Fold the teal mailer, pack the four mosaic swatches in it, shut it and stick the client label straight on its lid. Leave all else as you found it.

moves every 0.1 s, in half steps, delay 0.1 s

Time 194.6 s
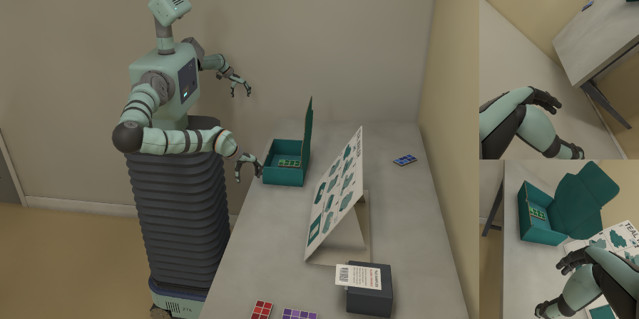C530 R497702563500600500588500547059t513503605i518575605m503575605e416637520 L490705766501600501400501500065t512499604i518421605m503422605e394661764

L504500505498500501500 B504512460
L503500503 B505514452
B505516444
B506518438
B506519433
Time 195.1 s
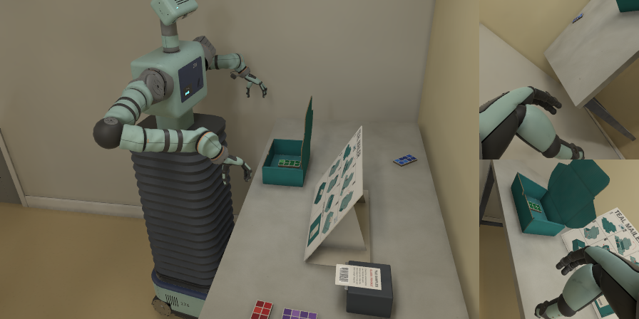C530 R486702559500600500595500532059t513503605i518575605m503575605e398637529 L512705760500600500401500517065t512499604i518421605m503422605e417661774

B507520429
B508522425
B508523422
B508523421
B508522421
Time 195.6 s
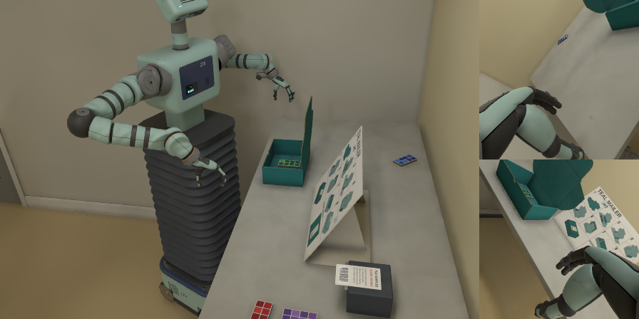C530 R464702555500600500600500504059t513503605i518575605m503575605e372637551 L545705741500600500410500543065t512499604i518421605m503422605e458661781

B508522421
B507522423
B507521427
B507520431
B506519437
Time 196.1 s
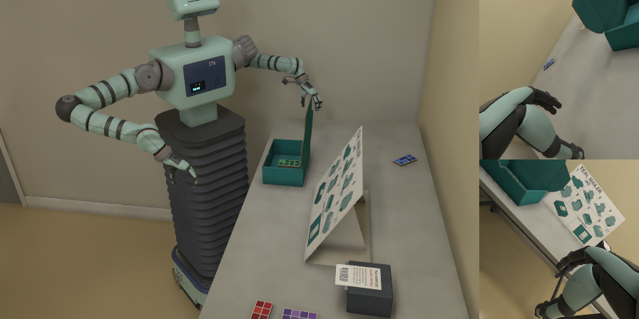C530 R441702559500600500597500474059t513503605i518575605m503575605e351637582 L573705713500600500427500568065t512499604i518421605m503422605e502661776

B506517442
B505514449
B504512457
B503510465
B502508474
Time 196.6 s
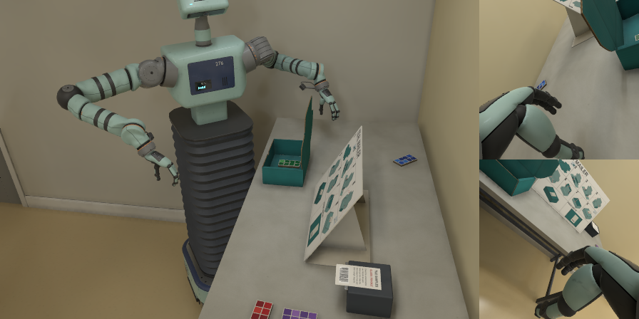C530 R426702565500600500589500454059t513503605i518575605m503575605e343637607 L588705687500600500443500582065t512499604i518421605m503422605e531661765

B501505484
B501502493
hold
hold
hold
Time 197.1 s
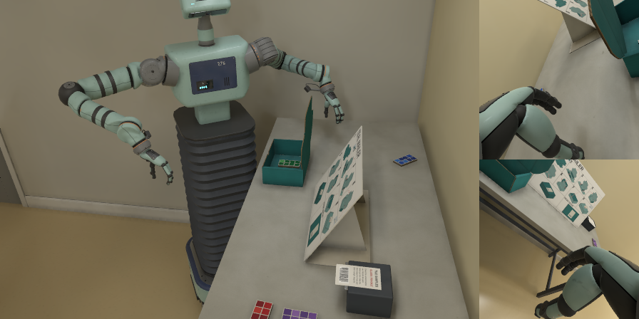C530 R422702568500600500586500449059t513503605i518575605m503575605e342637614 L591705680500600500448500585065t512499604i518421605m503422605e538661761

hold
hold
E501500
E513500
E538500
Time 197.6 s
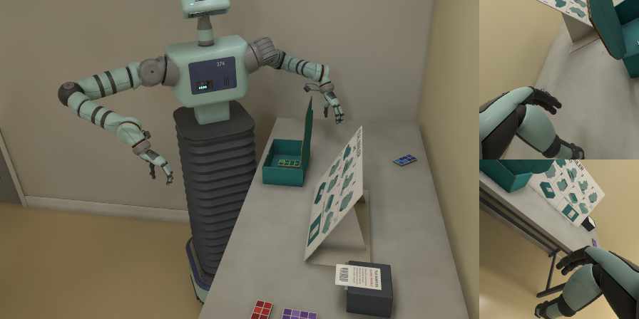C530 R422702567500600500586500450059t513503605i518575605m503575605e342637614 L590705680500600500447500585065t512499604i518421605m503422605e538661761

E572501
E604501
E626501
E637501
E633501
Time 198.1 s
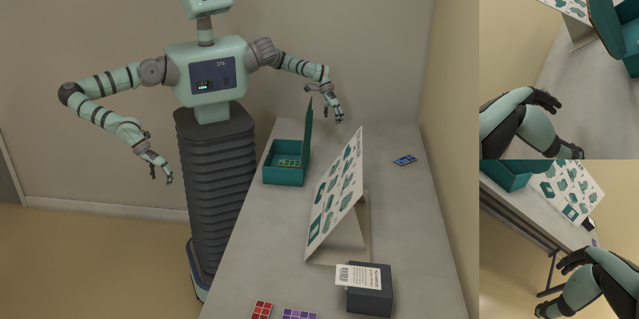C530 R422702567500600500586500450059t513503605i518575605m503575605e342637614 L590705680500600500447500585065t512499604i518421605m503422605e538661761

E615501
E586501
E550501
hold
hold
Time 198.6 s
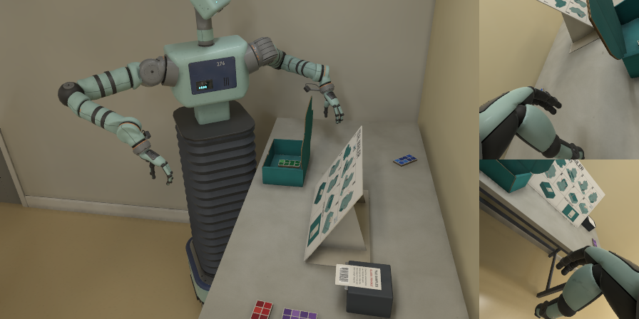C530 R422702567500600500586500450059t513503605i518575605m503575605e342637614 L590705680500600500447500585065t512499604i518421605m503422605e538661761

hold
hold
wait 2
L541500473502500493500e533542467
L584504448505502486500e572558443
L598506438509502485500e590538438
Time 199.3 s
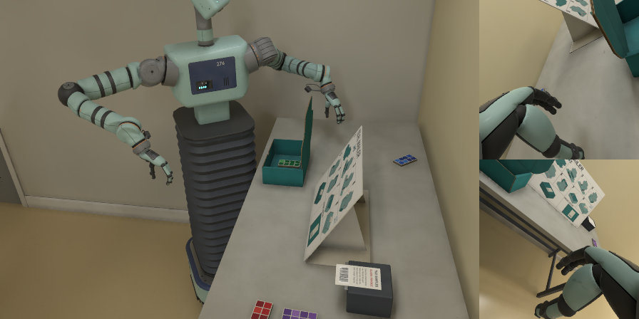C530 R421702568500600500586500450059t513503605i518575605m503575605e342637614 L594705678502600500448501585065t512499604i518421605m503422605e541665758

L598506438509502485500
L596506439506502484500
L593506435506502482500
L588510432506502482500
L586514431506500484500e557522415
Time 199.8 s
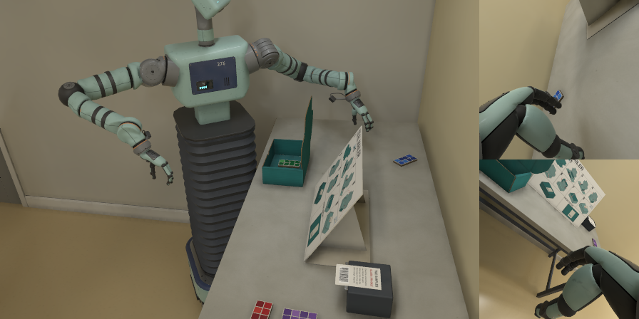C530 R422702567500600500586500450059t513503605i518575605m503575605e342637614 L621708661516599507450502587065t512499604i518421605m503422605e564671740

L583516429506502484500e549522409
L582520425506502482500
L580526426506502484500
L575534431505502486500
L567546440503500489500
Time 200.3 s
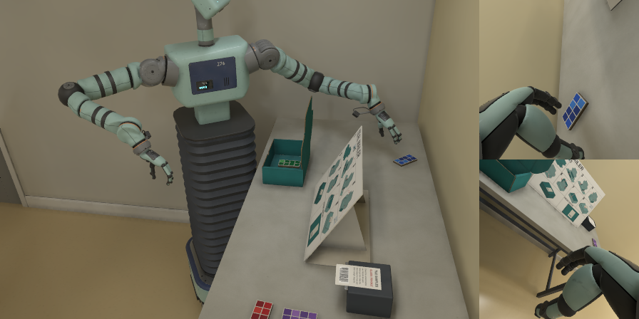C530 R422702567500600500586500450059t513503605i518575605m503575605e342637614 L645715641529595513452503588065t512499604i518421605m503422605e578676715

L555554449502500491500
L532534471
L508510492501500496500
hold
hold
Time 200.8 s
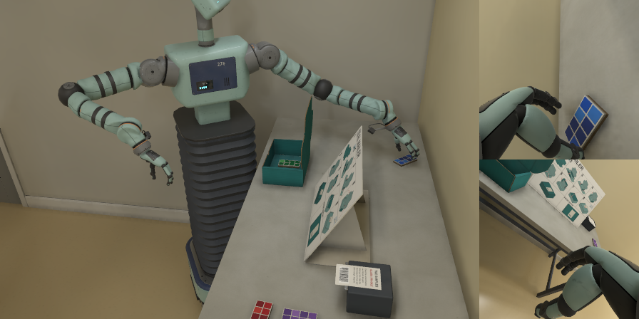C530 R422702567500600500586500450059t513503605i518575605m503575605e342636614 L657725630534593515452503588065t512499604i518421605m503422605e582678697

L500512502i500501500m500501500
L502528500t500497500i500503500m500502500
L502532500t500491500i500509500m500508500
L500526502t500488500i500513500m500512500
L499514502t500488500i500512500m500512500
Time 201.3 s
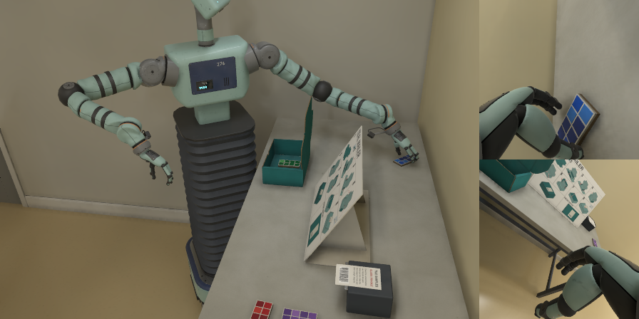C530 R422702567500600500586500450059t513503605i518575605m503575605e342637614 L657730630534593515452504588059t512496604i518425605m503425606e581679695

Lt500499500i500501500m500501500
Lt501492499i500505499m500501499
Lt502487498i500509499m501504499
Lt502484498i500511499
Lt502484498i500513499m500506499
Lm500506499
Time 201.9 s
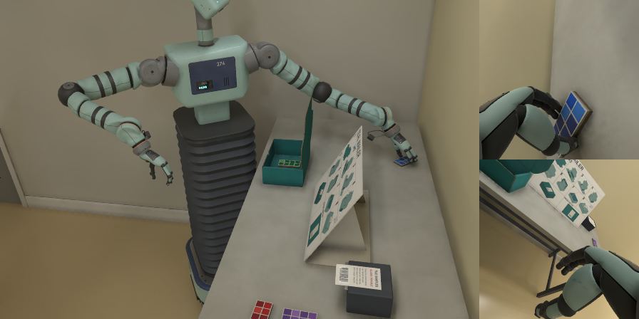C530 R422702567500600500586500450059t513503605i518575605m503575605e342637614 L657732630535593515452504588040t512486604i518434605m504434605e580680694

Lt502484497m500506499
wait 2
L485456514
L468414529499500502500
L450410546497500505500t501486498i499512498m500503500
L433428560496500509500t501484497i499513497m500503499
L419446572495500512500e471488598
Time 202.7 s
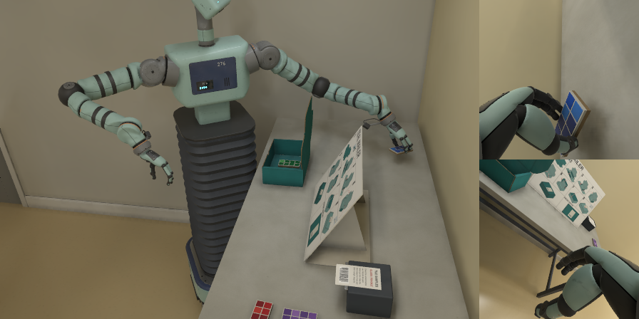C530 R422702567500600500586500450059t513503605i518575605m503575605e342636614 L651719636533593514452504588039t512486604i519434606m503436605e580677707

L413460580494498516500e459490599
L409470581494498518500i499513498
L407474579494498518500
L404478578494498518500
L401482575492498518500
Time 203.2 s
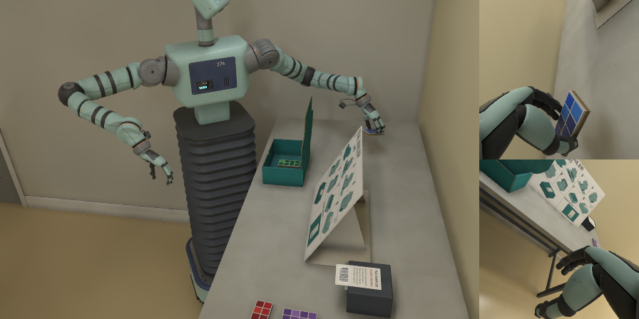C530 R422702567500600500586500450059t513503605i518575605m503575605e342637614 L627709656521597508450504587038t512486604i518434605m503436605e568673735

L396486572492498518500e420480576
L394488568495498520500e412480570
L393490566495498520500e406472567
L402490560494498518500e400480554
L439492536495498512500e433492527
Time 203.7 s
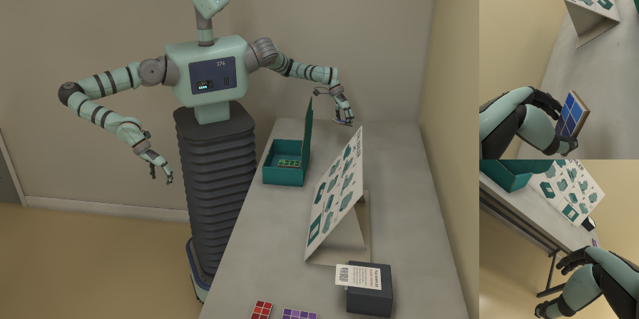C530 R422702567500600500586500450059t513503605i518575605m503575605e342637614 L598706676505600502448501585038t512486604i518434605m503436605e545667756

L480496511e477498508
L498498500
hold
hold
hold
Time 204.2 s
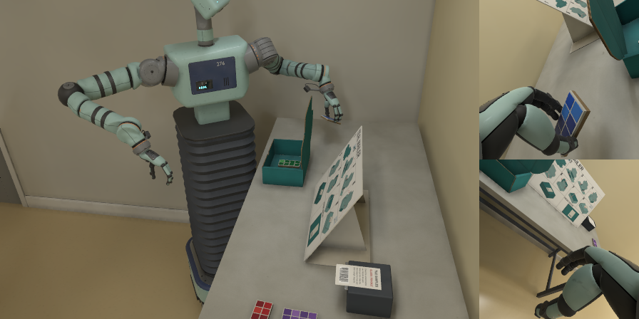C530 R422702567500600500586500450059t513503605i518575605m503575605e342637614 L590705680500600499447501585039t512486604i518434605m503436605e536667759

B500499502
B502496508
B504493517
B505489526
B507485535
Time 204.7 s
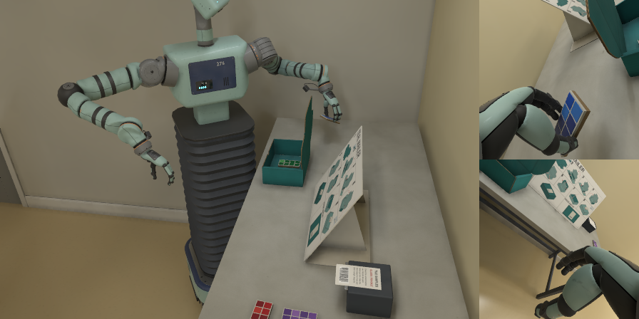C530 R424702566500600500588500452059t513503605i518575605m503575605e342637609 L589705683500600499445501583039t512486604i518434605m503436605e532667760

Lt502487498i499511498m500502500 B509481543
Lt502489498i499510498 B511478551
B513475558
Li499510499m500501500 B514473564
B515471569
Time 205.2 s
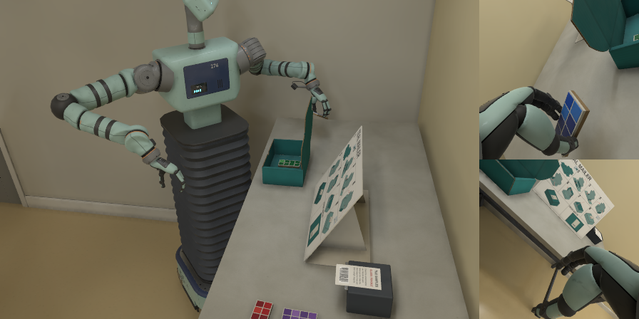C530 R435702552500600500595500468059t513503605i518575605m503575605e348637580 L577705696500600499431501572039t512487604i518434605m503436605e508667762

B516469573
L500498498 B517468576
B518467578
B518467579
B518467579
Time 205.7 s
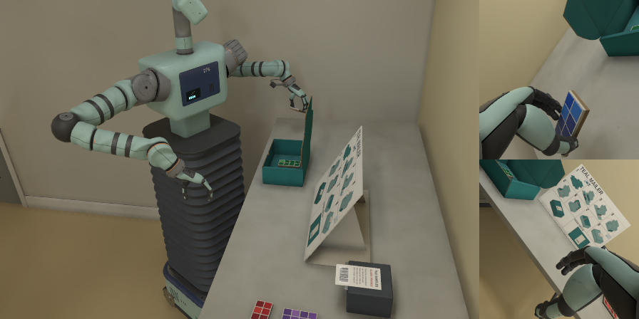C530 R459702534500600500600500496059t513503605i518575605m503575605e367637537 L555705713500600499413501550039t512486604i518433605m503436605e470667757

B518467578
B517467576
B516469573
B515471569
B514473563
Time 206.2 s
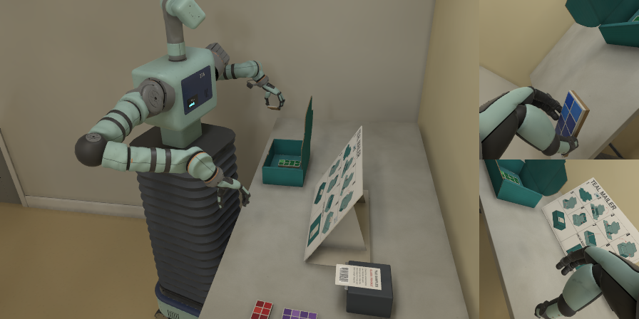C530 R489702524500600500597500526059t513503605i518575605m503575605e400637500 L527705723501600500403501522039t512486604i518433605m503436605e433667740

B513476557
B511479551
B509482543
B507485535
B505488526
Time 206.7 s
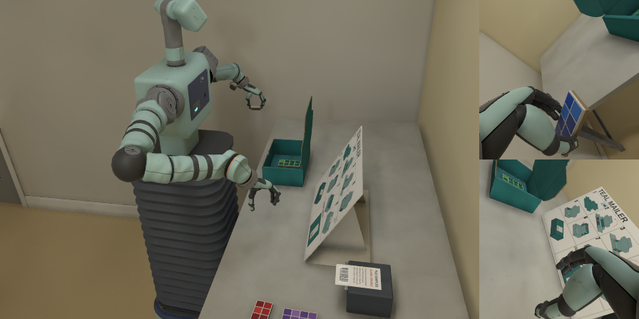C530 R511703522500600500589500546059t513503605i518575605m503575605e429637480 L506705725501600500400501501039t512486604i518433605m503436605e411667722

B504492517
Lt500489499 B502497508
hold
hold
hold
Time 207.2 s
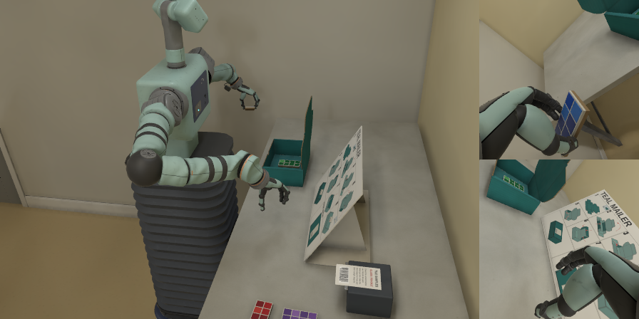C530 R517703522500600500586500551059t513503605i518575605m503575605e437637476 L501705725500600500400500495039t512486604i518434606m503436605e405667716

hold
hold
hold
hold
hold
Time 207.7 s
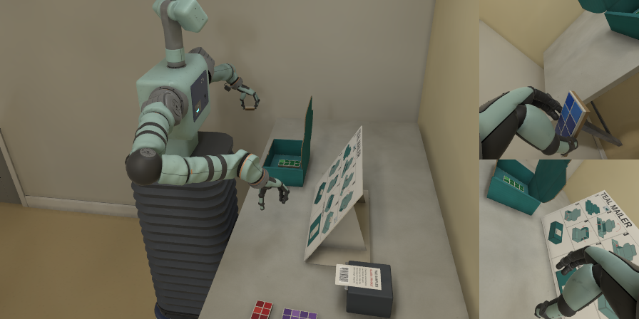C530 R517702523500600500586500551059t513503605i518575605m503575605e437637476 L501705725501600500400500495039t511486605i518434606m503436605e405667716

hold
E490500
E468501
E437501
E405502
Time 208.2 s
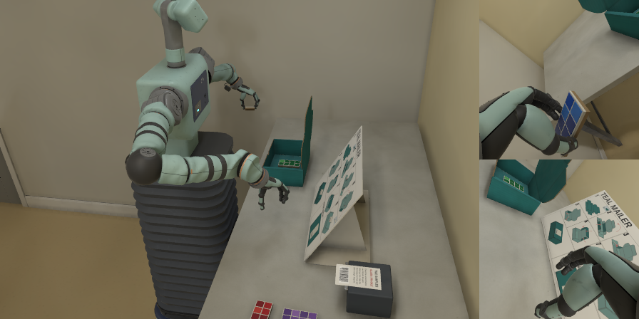C530 R517702523500600500586500551059t513503605i518575605m503575605e437637476 L501705725501600500400500495039t511486605i518434606m503436605e405667716

E378503
E360504
E353504
E357504
E371504
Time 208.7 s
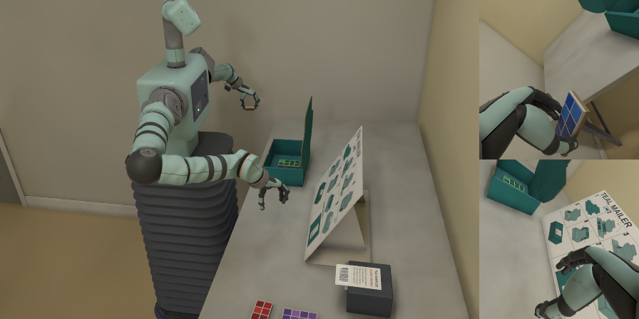C530 R517702523500600500586500551059t513503605i518575605m503575605e437637476 L501705725500600500400500495039t511486605i518434606m503436605e405667716

E394503
E426502
hold
hold
hold
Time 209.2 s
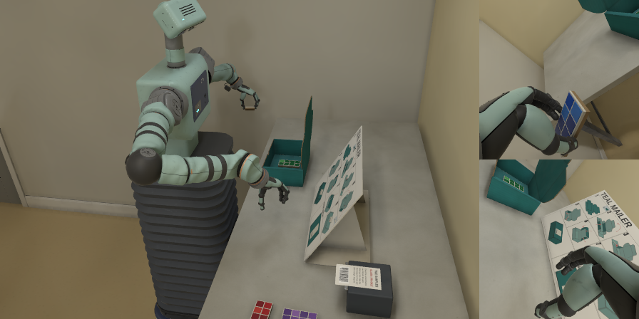C530 R517702523500600500586500551059t513503605i518575605m503575605e437637476 L501705725500600500400500495039t511486605i518434606m503436605e405667716

Lt502489498
hold
hold
hold
Re498508501
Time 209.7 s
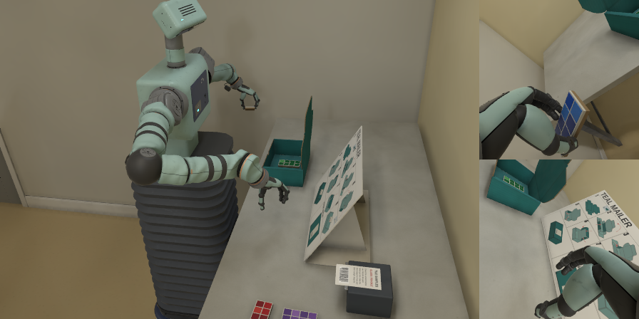C530 R517702523500600500586500551059t513503605i518575605m503575605e437637476 L501705725500600500400500495039t512486604i518434606m503436605e405667716

Re488536503
Re481560507
R500498500e479576512
Re480584518
Re482592526
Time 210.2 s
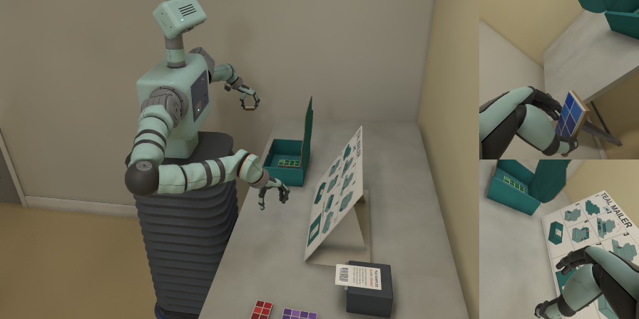C530 R517702523500600500586500551059t513503605i518576605m503575605e434648477 L501705725500600500400500495039t512486604i518434606m503436605e405667716

Re487598537
Re493598545
Re500592551
Re505562538
hold
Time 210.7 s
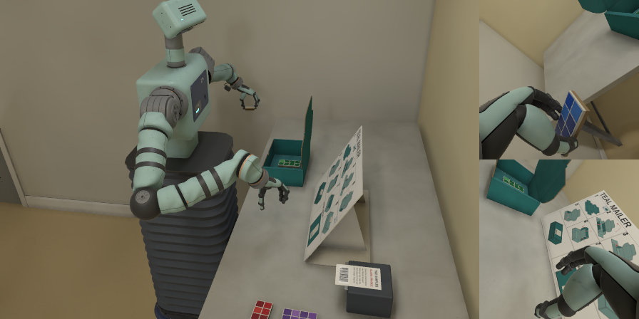C530 R517702523500600500586500551059t513503605i518576605m503575605e430674488 L501705725501600500400500495039t512486604i518434606m503436605e405667716

hold
hold
R494500454497512499500t500499500i500501500m500502500 L551496476500526500500
R486504409495526498500t500497500i500502500m500503500e454490497 L599494453500552500500
R485504399496532500500e454494502 L615492448500558500500t502487498i500511498e626506579
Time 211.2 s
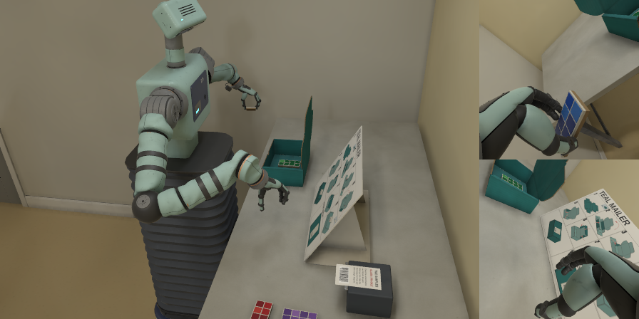C530 R516702519500600499588500547060t513503605i518576605m503575605e428676489 L505705723501600500400501504039t512486604i518434606m503436605e410667720

R487504398496532500500i500502500m500502500 L613492444500558500500t502486498i500512498m500502500e633502565
R487504398493530499500 L599490433503560496500t502484497i500513497e623502545
R485506399493530499500t500499500 L580490422504558494500e614506525
R483504404495528498500 L556492404506556490500e594512511
R483504408495528498500 L536492390507556488500i499513498e580516500
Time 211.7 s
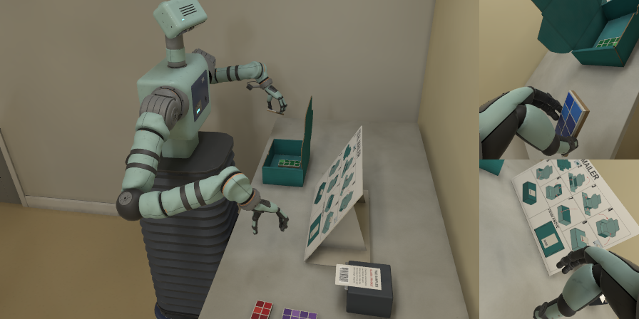C530 R512704491500600495598501520065t513501605i518578605m503578605e418675490 L533704706502600501417501556039t512486604i519434605m503436605e444668736

R484504410493526499500 L520492380507554483500e573522490
R487502411493526499500 L511492375507554483500e572526484
R486504416495526498500 L508494372507554483500e576530477
R487506422495524498500 L504494374505552482500e578532467
R489510430496522500500 L495496374501550484500e574536460
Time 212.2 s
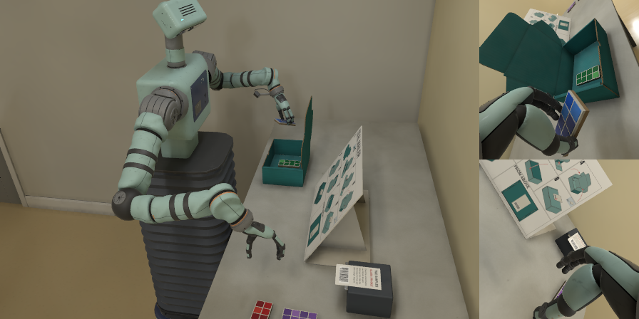C530 R508706466500600491600500495066t513500605i518578605m503578605e416674490 L540703673517598506457503590038t512486604i518434605m503436605e466674733

R490514438496520500500 L487498375500548487500e572538452
R492518446495516498500 L481498376500544487500e566538444
R493520452495514498500 L476500376498542487500e562538435
R491526458496514500500 L475502383497542488500e556538431
R491536462497512499500 L476508394498538490500e545536432
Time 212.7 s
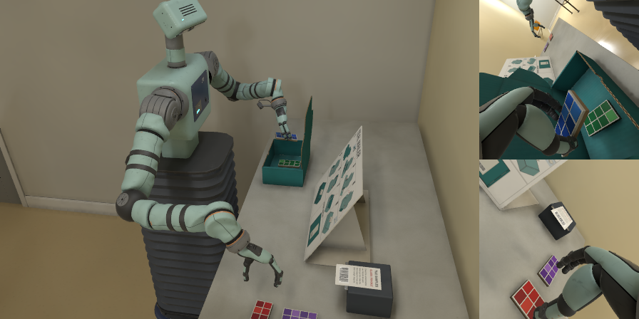C530 R506711449499599488598499478066t513500605i518578605m503578605e419676491 L537703638531595497499503600038t512486604i518434605m503436605e485683719

R494554469497510499500 L480518416497530493500e527532441
R497564479497508499500 L485526441497522495500
R497540493 L490518469
R498510501
R497498504498500501500 Lt501487498i499512498
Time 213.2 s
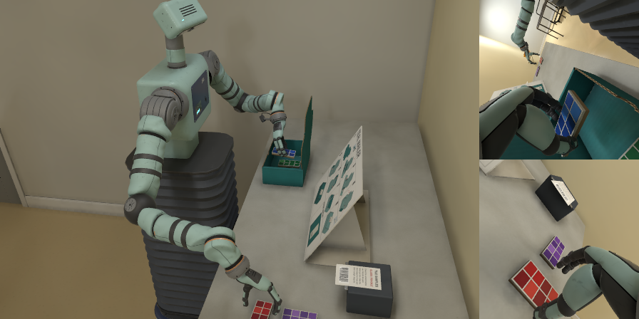C530 R504725441498599487595498470066t513500605i518578605m503578605e422681493 L533709618535593488523503597038t512486604i518434605m503436605e492691705

Lt501490499i499510499m501501500
hold
hold
R501494502
R500494504
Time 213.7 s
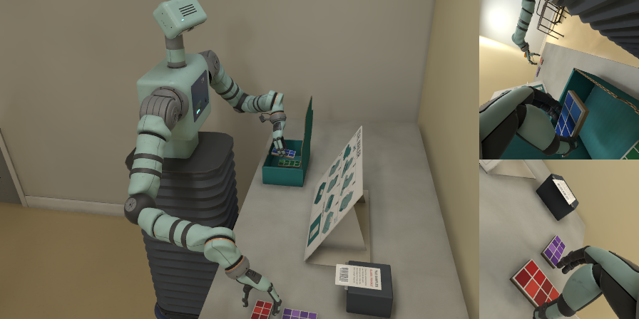C530 R504725441497599486595498470066t513500605i518578605m503578605e423681494 L533709618535593488524504597039t512487604i518434605m504436605e492691705

hold
hold
hold
R499506503t500501500i500498500m500499500 L499544503
R499516503t500506500i500496500m500498500 L499588503
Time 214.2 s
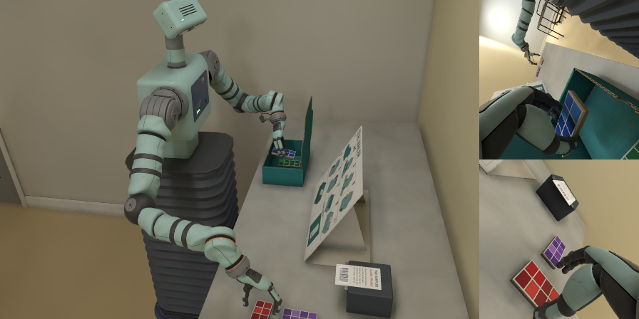C530 R504725441497599486595498470066t513500605i518578605m503578605e423681494 L533710618535593488524504597039t512487604i518434605m504436605e492691705

R497518504t500501500i500499500m500499500 L497590504t502488498m500501500e449532486
R497516504t500506500i500496500m500497500 L497574504t502486498i499512498e457526485
R496516502t500500499i499500500m500498500 L497550504t502484498i499513498m500502500
R498516501t500499500i500501500 L496524502t502484497
Rt500498500i500501500 L498508501t502487498i499512498m500501500
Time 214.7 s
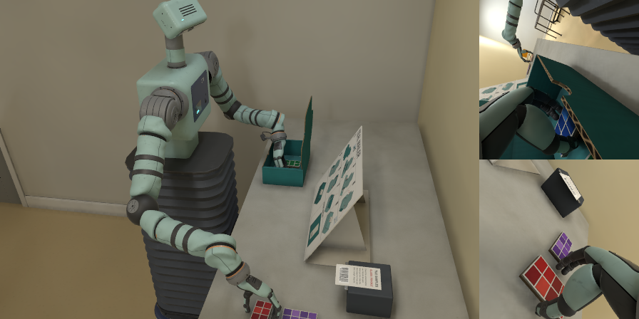C530 R504731442497599486595498470058t513504604i517575605m503576605e423683495 L533730618535593488524504597039t512486605i518434605m503436605e482698702

L499502503t501489498i499510498
R499496503 L499500503500500500500t501487498i499511498
Rt500503500i500497500m500497500 Lt501489498i500509498
Rt500508500i500492500m500492500 Lt500496500i500503500
R499498503t500512500i500488500m500488500 L502502504t500501500i500499500m500499500
Rt500507500i500493500m500493500 Lt500501500i500499500m500498500
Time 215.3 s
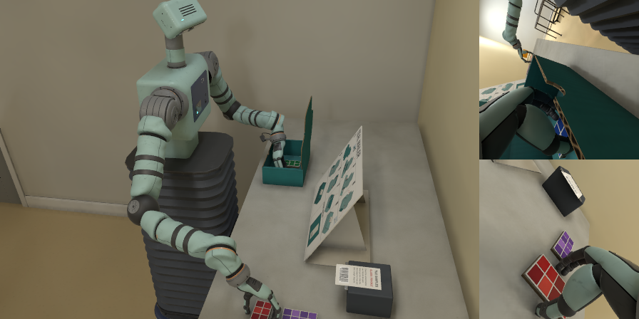C530 R504732442497599486595498470054t513506605i518572605m503572605e424683495 L533731618536593487524504597039t512487604i518434605m503436605e481698702

Rt500505500m500499500 Lt500501500i500498500m500497500
Rt501510499i500496499m500499499 Lt500502500i500498500m500497501
Rt501516498i500491499m500497499 Lt500506500i500494500m500493501
Rm500496499 Lt500508500m501491501
Rt502517497i500489498m500494499 Lt501508500
